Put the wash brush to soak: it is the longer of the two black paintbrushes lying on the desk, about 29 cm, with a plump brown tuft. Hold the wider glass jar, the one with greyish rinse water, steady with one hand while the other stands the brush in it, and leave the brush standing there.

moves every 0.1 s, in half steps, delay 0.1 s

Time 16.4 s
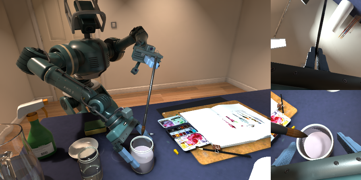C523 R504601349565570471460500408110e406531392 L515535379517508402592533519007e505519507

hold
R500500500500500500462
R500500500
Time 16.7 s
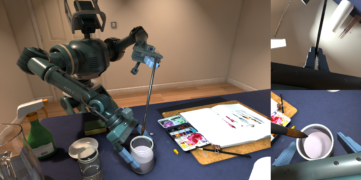C523 R504601349565570471460500408110e406531392 L515535379517508402592533519007e505519507

hold
hold
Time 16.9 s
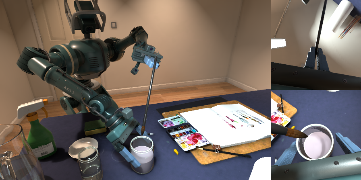C523 R504601349565570471460500408098e406531392 L515535379517508402592533519007e505519507

hold
hold
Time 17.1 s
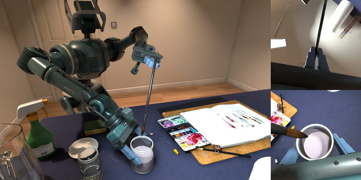C523 R504601349565570471460500408082e406530392 L515535379517508402592533519007e505519507

L501502498
L500508497
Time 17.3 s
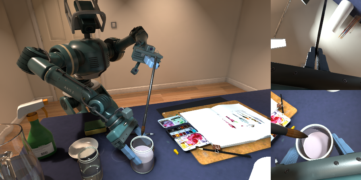C523 R504601349565570471460500408082e406530392 L515535379517508402592533519007e505519507

L498518496
L496532492
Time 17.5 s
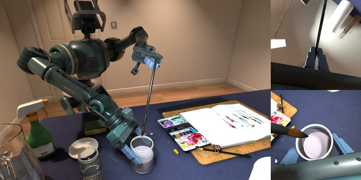C523 R504601349565570471460500408082e406530392 L515535379517509402592533519007e505520507

L493546487
L491558483
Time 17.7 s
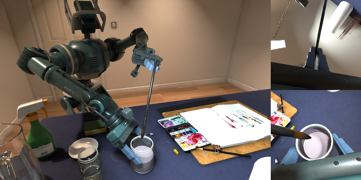C523 R504601349565570471460500408082e406530392 L515538378517508402592533519007e505523506

L491564483
L492564484
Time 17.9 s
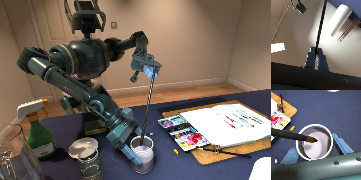C523 R504601349565570471460500408082e406530392 L514545376517509402592533519007e506528504

L492558484
L494548485
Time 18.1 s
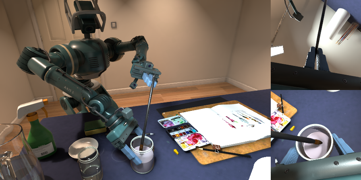C523 R504601349565570471460500408082e406530392 L513553374518509402592533519007e505537501

L493540489
L495530493
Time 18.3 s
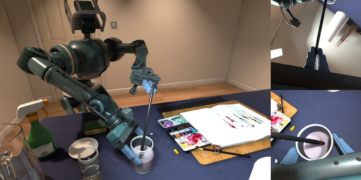C523 R504601349565570471460500408082e406530392 L513557373517509402592533519007e504539500

L497522495
L497516495
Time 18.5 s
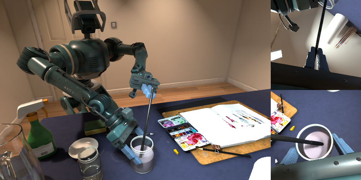C523 R504601349565570471460500408082e406530392 L512560372518509402592533519007e504543500

L498510496
hold
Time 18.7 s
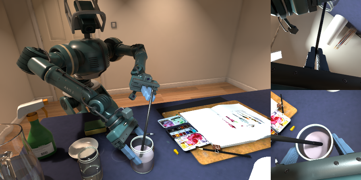C523 R504601349565570471460500408082e406530392 L512562371518509402592533519007e503545499

hold
L500500500
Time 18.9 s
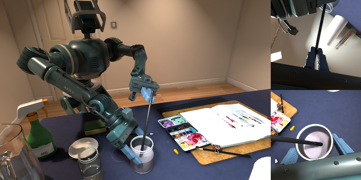C523 R504601349565570471460500408082e406530392 L512563371517509402592533519007e503545499

hold
L500500500500500500528
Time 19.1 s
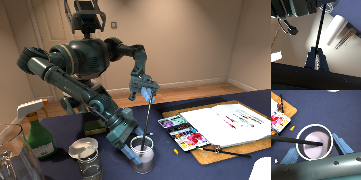C523 R504601349565570471460500408082e406530392 L512563371517509402592533519007e503545499

hold
hold
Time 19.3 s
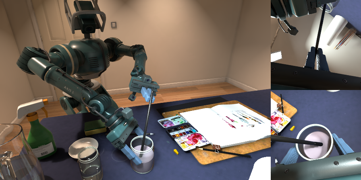C523 R504601349565570471460500408082e406530392 L512563371517509402592533519008e503545499

hold
hold
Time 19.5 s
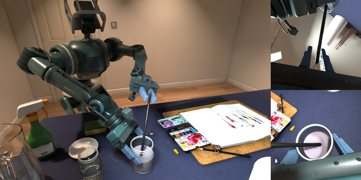C523 R504601349565570471460500408082e406530392 L512563371517509402592533519027e503545499

hold
L502500501500500500515
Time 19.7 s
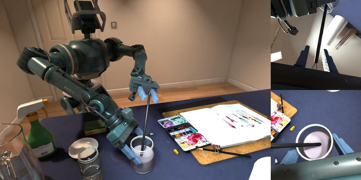C523 R504601349565570471460500408082e406530392 L512563371517509402592533519035e503545499

L499500507
L496498518500500500530
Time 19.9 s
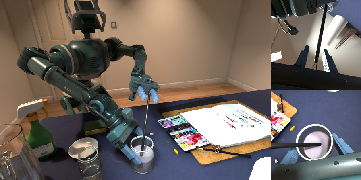C523 R504601349565570471460500408082e406530392 L512563371517509402592533519040e503545499

L494496531
R500500500500500500528 L494492543500500500532
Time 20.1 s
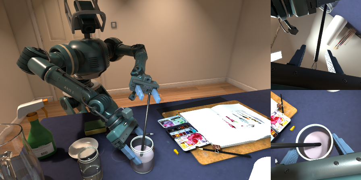C523 R504601349565570471460500408082e406530392 L511563373517509402592533519058e505544500

L491482559
L490472571500500500534
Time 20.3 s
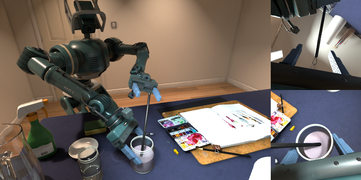C523 R504601349565570471460500408082e406530392 L510561379518508402592533519081e512539507

L490466571
L489468563
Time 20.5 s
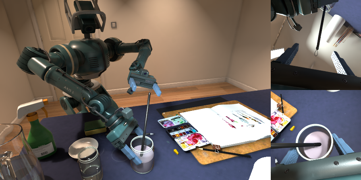C523 R504601349565570471460500408082e406531392 L509559385518508402592533519094e514537510

L491474547
L495482529
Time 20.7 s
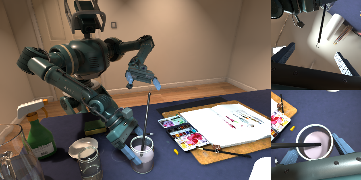C523 R504601349565570471460500408092e406531392 L508555393518508402592533519110e519531517

R495494503 L497490513
R488486506
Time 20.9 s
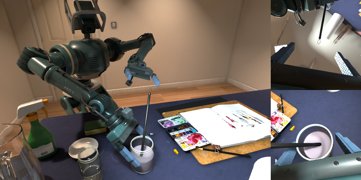C523 R504601349565570471460500408110e406530392 L507553396518508402592533519110e519529519

R477474510
R466464514
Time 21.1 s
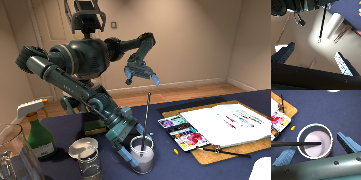C523 R503599350565570471460500408110e405529392 L507553396518508402592533519110e519529519

R458452518 L500500500
R454444522
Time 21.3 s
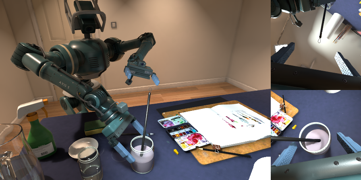C523 R499596351565570471460500408110e400526392 L507553396518508402592533519110e519529519

R451438523
R451434523
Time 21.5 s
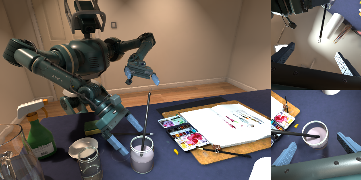C523 R494590353565570471460500408110e394522393 L507553396518508402592533519110e519529519

R457436519
R466444517
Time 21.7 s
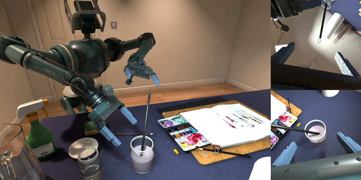C523 R489583356565570471460500409110e386520394 L507553396517508402592533519110e519529519

R476458511
R484472508
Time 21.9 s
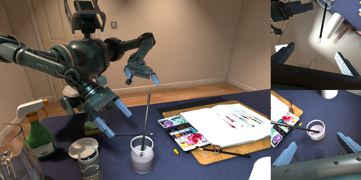C523 R485577358565570471460500409110e380519396 L507553396517508402592533519110e519529519

R492488504
hold
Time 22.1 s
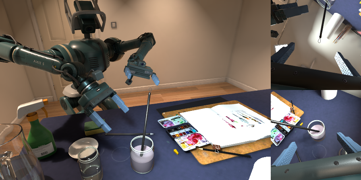C523 R483574359565570471460500409110e377519396 L507553396517508402592533519110e519529519

R500500500
hold
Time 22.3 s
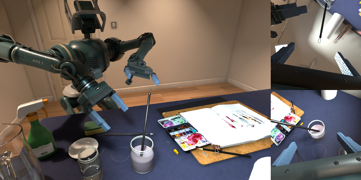C523 R483573359565570471460500409110e377519396 L507553396518508402592533519110e519529519

hold
hold
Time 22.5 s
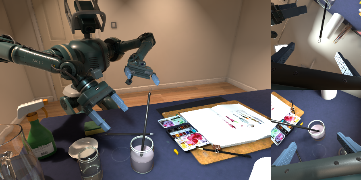C523 R483573359565570471460500409110e377519396 L507553396518508402592533519110e519529519

hold
hold
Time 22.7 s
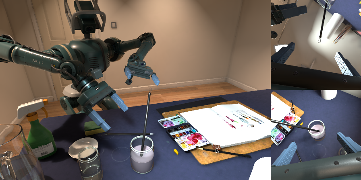C523 R483573359565570471460500409110e377519396 L507553396518508402592533519110e519529519

hold
hold
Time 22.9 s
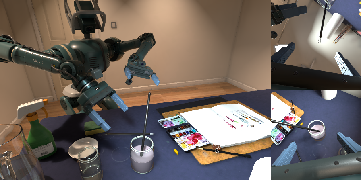C523 R483573359565570471460500409110e377519396 L507553396518508402592533519110e519529519

done
